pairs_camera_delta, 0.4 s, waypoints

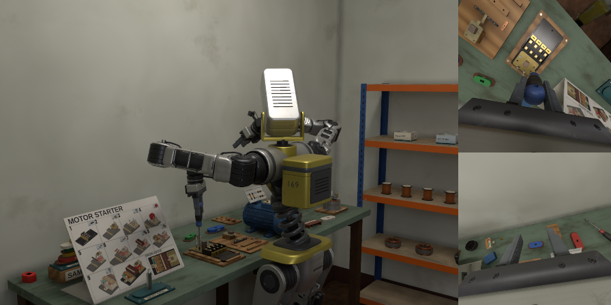R 49 -36 2287, -59 54 60, 66 -11 74, 50. L -122 241 2016, 10 99 13, -24 15 -96, 32. Base. Camera 717, 0 -99 -14

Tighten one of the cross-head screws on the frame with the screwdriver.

R: position x=+0 y=+1 z=+0 | L: position x=+0 y=+4 z=+0 rotation rx=+0.2 ry=+54.4 rz=+7.8 grip=-9 | base forward=+0 left=+0 turn_left=+0.0
